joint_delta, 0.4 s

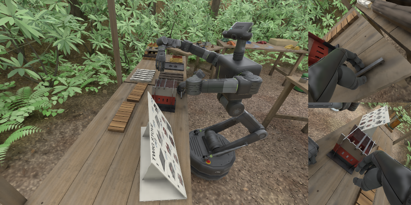R joints 113 41 -91 78 127 -77 -48, 538 -154 218, -1 0 -100, 8 100 0, 15, tips 15 32 125, 21 62 126, 5 61 125, -12 62 121, -28 64 109. L joints 92 -2 -100 115 43 -96 108, 354 -122 18, 5 -1 -100, -98 20 -5, 21, tips 15 -28 125, 24 -65 125, 7 -65 126, -10 -40 66, -21 -39 59. Torso joints 208. Base. Camera 653 953 644, -4 -83 -56, -100 3 4

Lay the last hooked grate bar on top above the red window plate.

R500500500500500500500500t500500500m500500500r500500500l500500500 L486502507499490492490487t500493500i500505500m500507500r499500500l500500500 B500500500
